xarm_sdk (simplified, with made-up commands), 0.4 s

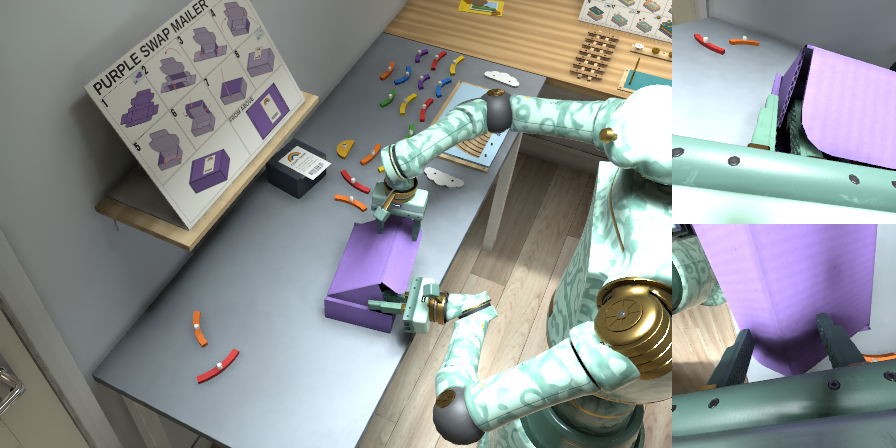R 498 -85 145, -2 0 -100, 100 2 -2, 67. L 503 72 92, 98 4 -19, 4 -100 3, 14. Base. Camera 307 901 1272, 22 -63 -74, -95 -31 -1
right.set_servo_cartesian([498.4, -84.6, 144.9, -178.9, 0.2, 91.0])
right.set_gripper_position(517)
left.set_servo_cartesian([502.5, 72.5, 91.6, 169.9, -78.8, 12.5])
left.set_gripper_position(109)
base.move(0.0, 0.0, 0.0)

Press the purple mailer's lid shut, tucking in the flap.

right.set_servo_cartesian([498.1, -84.5, 144.1, -178.7, 0.2, 91.0])
right.set_gripper_position(516)
left.set_servo_cartesian([461.5, 89.7, 104.5, 169.8, -78.8, 12.6])
base.move(0.1, 0.2, 0.0)
